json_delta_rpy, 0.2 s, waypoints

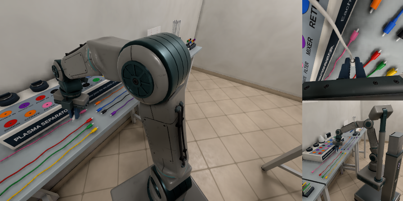R 455 249 44, 5 30 -95, -51 -81 -29, 12. Base. Camera -5 110 452, 64 -35 -69, -49 -87 0

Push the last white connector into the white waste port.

{"arm": {"position": {"x": 26.6, "y": -41.2, "z": 25.9}, "rotation": {"roll": -4.4, "pitch": -9.0, "yaw": 5.4}, "grip": 0.00}}
